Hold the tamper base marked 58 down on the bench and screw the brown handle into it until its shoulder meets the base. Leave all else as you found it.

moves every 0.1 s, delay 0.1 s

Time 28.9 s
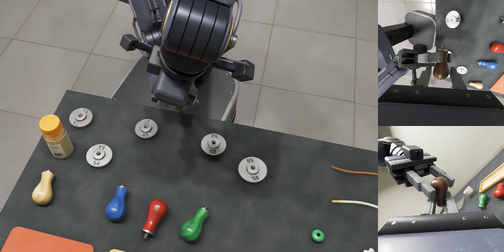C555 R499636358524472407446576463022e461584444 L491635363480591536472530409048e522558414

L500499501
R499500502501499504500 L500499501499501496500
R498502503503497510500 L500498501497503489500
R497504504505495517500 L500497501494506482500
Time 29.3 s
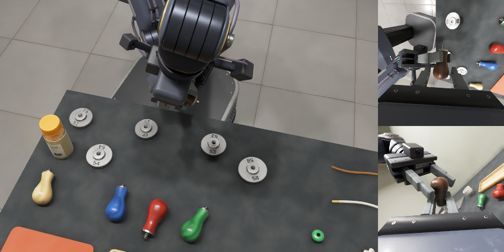C555 R499636358528476407442573464022e461582445 L491635362488593535472530409048e519558415

R496505505507492523500 L501497500492508476500
R495505505508491526500e498474514 L502497500491509473500
R495505504507492525500 L502497500492508474500
R496504504506494521500 L502497500493507479500
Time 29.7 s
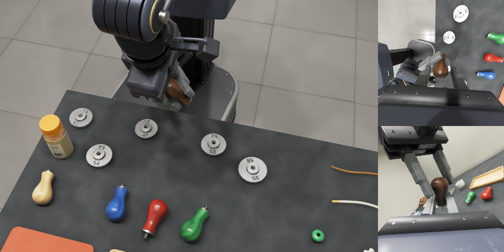C555 R497639359543498410424553463022e460572450 L492634362525594523472530409048e507557418

R497502503505496514500 L502498500495505485500
R498500502503497508500 L501499501497503491460
L500499502499501496460
R499500501500500501500 L500499502500500499460
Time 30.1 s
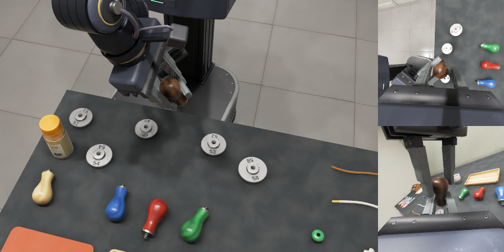C555 R496640360547509412419544461022e459568453 L492634362540590517472529409048e501557420

hold
R499499502 L499499501500500500460
hold
hold
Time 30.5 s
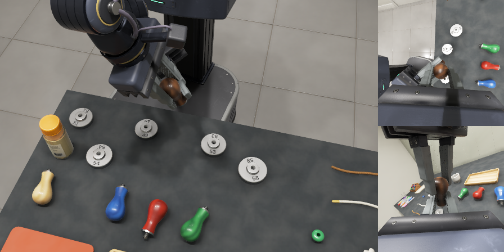C555 R496640360546509412419543462022e459568453 L492634362540590517472529409034e501557420

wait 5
R500499501500500500514
hold
hold
R499499502
hold
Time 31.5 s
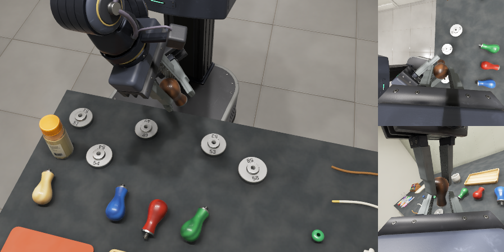C555 R496640360546509412419543462036e459568453 L492634362540590517472529409034e501557420

hold
R498498504 L501496497
R496498509 L504492487
R501501509501500502494 L510493482497495501500
R512507505503500507500 L518500487492486502500
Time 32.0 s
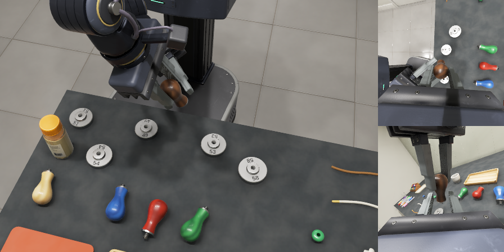C555 R495640362546509412418543462036e459567454 L494632358540590517473529408034e501559417

R525513501505500512500 L528507491487476503500
R534518499508499516500 L536511492484468505500
R538522497510498518500 L541513490483462506500
R537525496510498519500 L542514489484460507500
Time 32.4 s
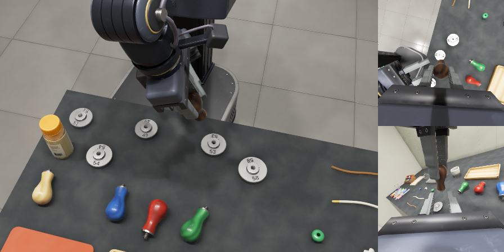C555 R507646361544526414412531464030e469569457 L506636353529595512509510401034e510556418

R534526495510497518500 L540515490486461508500
R533527494510496518500 L540517490487460508500
R529527492510496517500 L537520492489460509500e524502495
R524528491509496516500 L531522494492464509500e522504494
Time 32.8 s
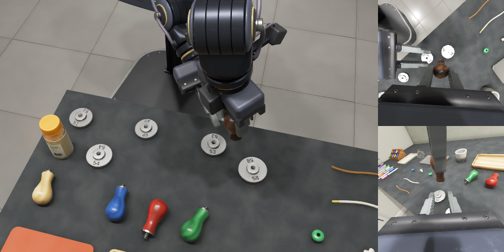C555 R522658358538549422408512463030e479577458 L523643348512599506563497422034e520555417

R517524490508496513500 L522521498494470508500
R509518492506497509500 L510518500496479505500
R503510496503498505500 L503512502498487503500
hold
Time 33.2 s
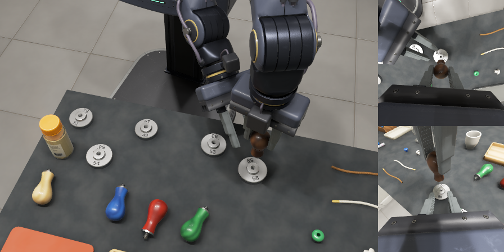C555 R528667354532563429409501459030e480586454 L531652346501600501588500453034e524557415

R500500501
R500499501500500500500
hold
hold
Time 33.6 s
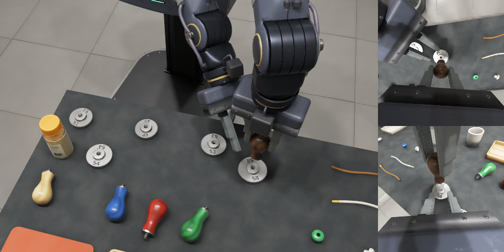C555 R528668354532564430409500458030e480587453 L531653346500600501589500455034e524557415

R503506495 L500503502500498500500
R506513489 L500506502500497500500
R505515490 L500510501500496500500
R502511495 L499512502499495500500
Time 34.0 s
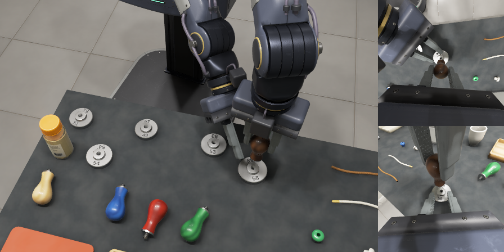C555 R530673350532564430409500459030e480594451 L532656346500600501591501458034e524558414

R500508500500500500500 L499511502499495500500
R499507502501500500500 L499510502500496500500
R499506501501500500500 L499508501500497500500
R499508502502500501500 L499505501500498500500
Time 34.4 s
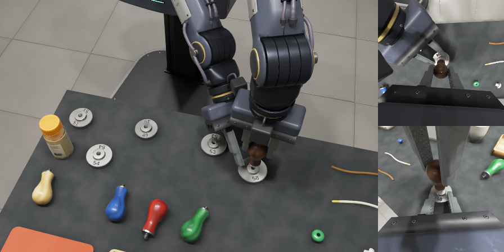C555 R530675349532564430409500458030e480597450 L531661347500600500593500464034e523560413

hold
R498509503
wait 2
L500502501
L500504501
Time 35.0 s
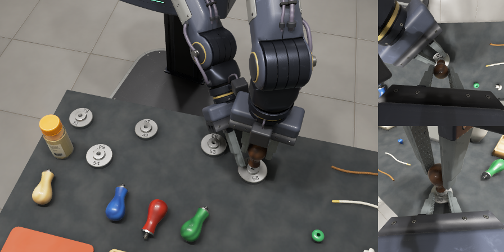C555 R531675349532564430409500458030e480597450 L531661347500600500594500465034e523560412

L499504501
L499503500
L499502501
L499501501500503500500
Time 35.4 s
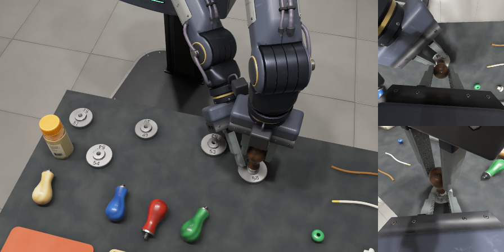C555 R531675349532564430409500458030e480597450 L531663347500600501594501465034e523561411

L499501501499519500500
L500501501500538500500
L500501501500551500500
L500501501500558500500
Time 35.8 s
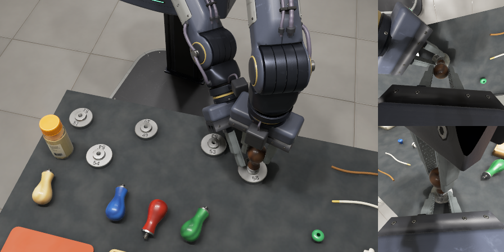C555 R531675349532564430409500458030e480597450 L531663347500600501575501434034e526561412

L499501501500561500500
L499501501500562500500
L499501501500561500500
L499501501500561500500
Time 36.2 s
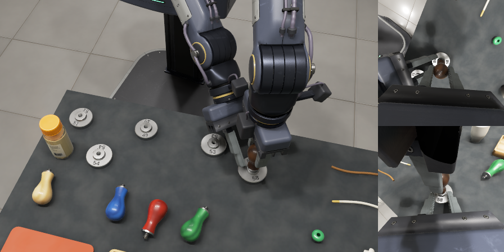C555 R531675349532564430409500458030e480597450 L532663346500600500498500400034e533561412

L499501501500562500500e519504500
L499502501500561500500
L499501501500561500500
L499501501500560500500
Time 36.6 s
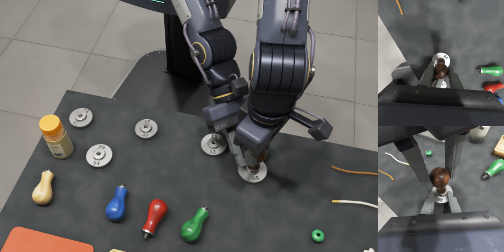C555 R531675349532564430409500458030e480597450 L531663346500600500420500440034e540562412

L499501501500561500500
L499502501500562500500
L499502501500561500500
L499502501500561499500
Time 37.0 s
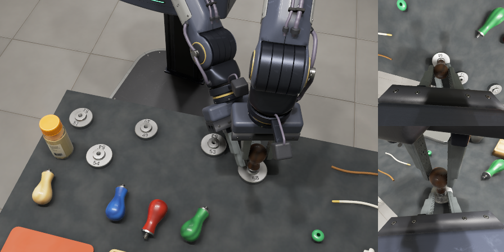C555 R531675349532564430409500458030e480597450 L531663346500600500403500524034e546564412

L499502501500561499500
L499502501500562499500
L499502501500561499500e516510499
L499502501500560499500
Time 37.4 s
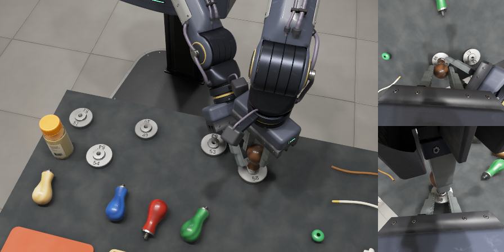C555 R531675349532564430409500458030e480597450 L531663346500600500466500594034e551567412

L499502501500561500500
L499502501500561500500
L499502502500562500500
L499502502500561500500
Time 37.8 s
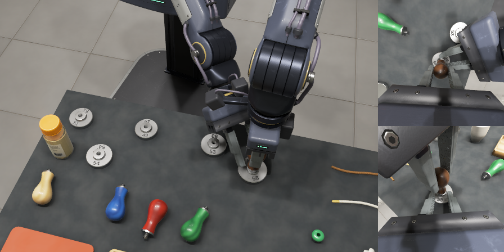C555 R531675349532564430409500458030e480597450 L531663347500600500541500591034e556570412

L499502501500562500500
L499502501500559500500
L499502501500552500500
L499502501500542500500
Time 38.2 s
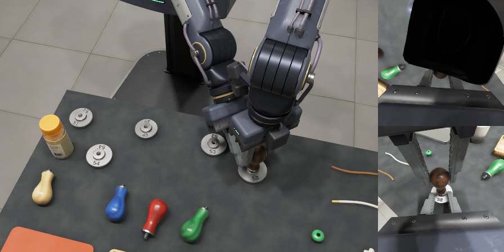C555 R531675349532564430409500458030e480597450 L531663347500600500596500527034e560573412

L499502501500525500500
L499502501500511500500
hold
hold
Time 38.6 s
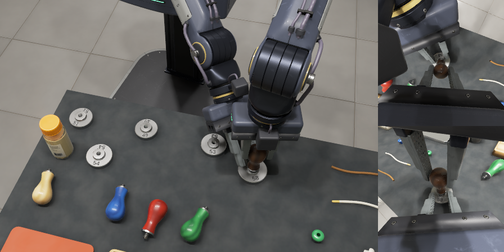C555 R531675349532564430409500458030e480597450 L531663347500600500600500496034e561574412

L499502501500502500510
hold
hold
L499502501500496500500
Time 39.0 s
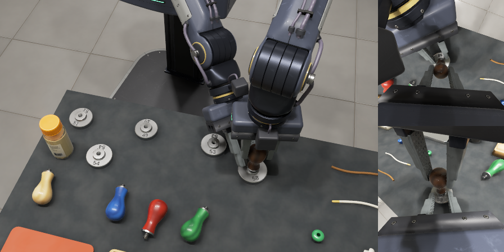C555 R531675349532564430409500458030e480597450 L531664347499600500600501495039e561574412

L500499501500479499500
L500498501500462500500e496496500
L499498501500450500500
L500499501500442500500
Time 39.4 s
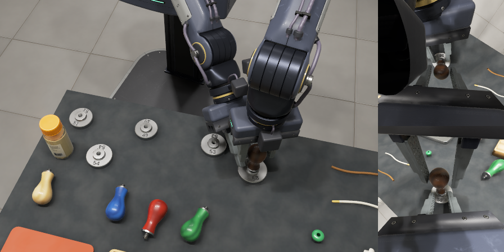C555 R531675349532564430409500458030e480597450 L531664347499600500595500533044e559572412

L499499501499441500500
L500499501499439500500
L500498501500439500500
L500499501500439500500e491496499
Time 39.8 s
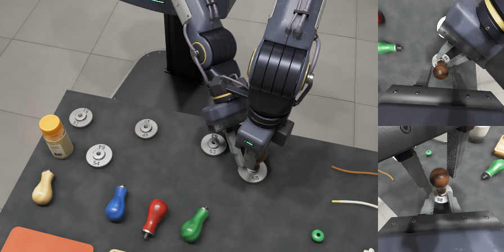C555 R531675349532564430409500458030e480597450 L531664347500600500526500597044e554568412

L500499501500439500500
L500499501500440500500
L499498500500439500500
L499499501499441500500
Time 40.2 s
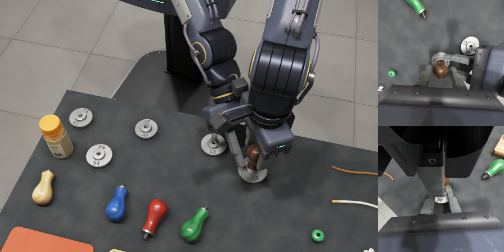C555 R531675349532564430409500458030e480597450 L531664347500600500451500587044e550566412

L500499501499439500500
L500499501500439500500
L500499501500439500500
L499499501500441500500
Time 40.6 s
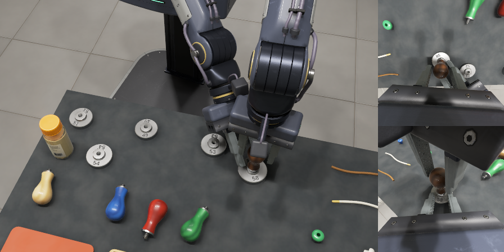C555 R531675349532564430409500458030e480597450 L531664346500600500401500515044e543563412

L500499501500441500500
L500499501500440500500
L500499501499439500500
L499499501499439500500e489498500
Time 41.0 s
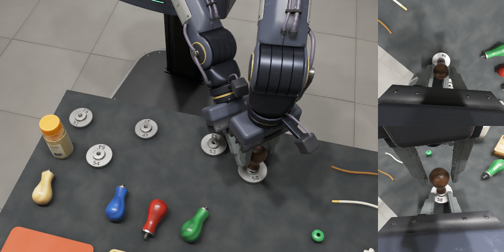C555 R531675349532564430409500458030e480597450 L531664346500600500425501434044e537562412

L499499502499439500500
L500499501500440500500
L500499501500440501500
L499499501499439500500
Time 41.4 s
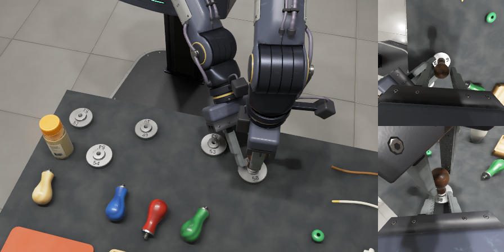C555 R531675349532564430409500458030e480597450 L531664347500600501504501400044e531561412

L499499501499440500500
L499499501500441500500
L500499501500449500500
L500498501500461500477
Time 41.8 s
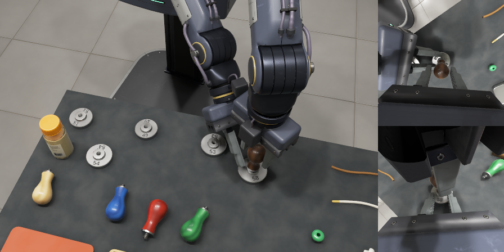C555 R531675349532564430409500458030e480597450 L531664347500600501578501438044e524561411

L500499501500475500500
L500499501500489500500
L499499501499497500500
L499499501
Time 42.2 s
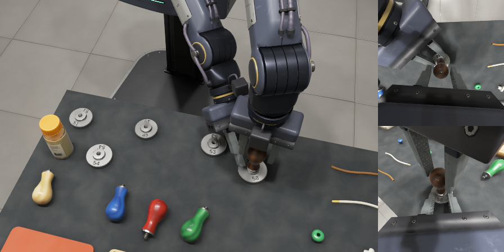C555 R531675349532564430409500458030e480597450 L531663347500600501594500465036e522561411

L499499501500500500500
hold
hold
hold
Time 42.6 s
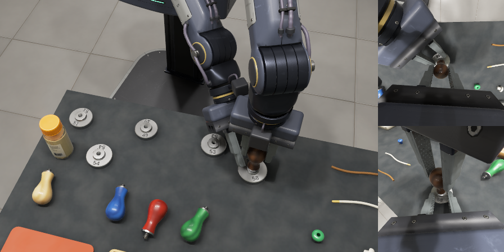C555 R531675349532564430409500458030e480597450 L531663347500600500594500465034e522561411

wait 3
L498499501
hold
hold
L498499501500519500500
L498499501500540500500
L499499501500553500500
L500500501501558500500
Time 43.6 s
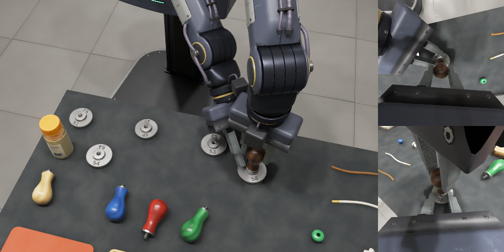C555 R531675349532564430409500458030e480597450 L531663346500600500574500433034e526561412

L500500502501559500500e521501500
L499499502500560500500
L499500502500561500500
L499500502501560500500
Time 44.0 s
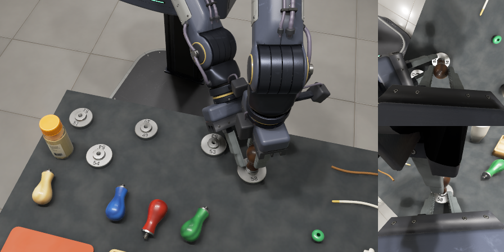C555 R531675349532564430409500458030e480597450 L531663346501600500496500400034e533561412

L499500502501560500500
L499500502501561500500
L499500502501561500500
L500500502501561500500
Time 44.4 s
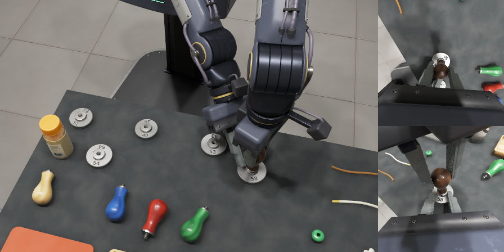C555 R531675349532564430409500458030e480597450 L531663346501600499421500439034e540562412

L500500502501561500500
L500500502501561500500
L500500503501560499500
L500500503501560499500
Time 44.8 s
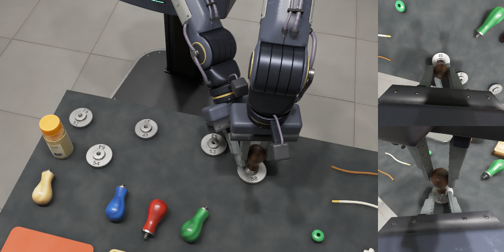C555 R531675349532564430409500458030e480597450 L531664346500600499403500524034e545564412

L500500502501560499500e516509499
L500500502501561500500
L500500502500560500500
L500500502500561500500
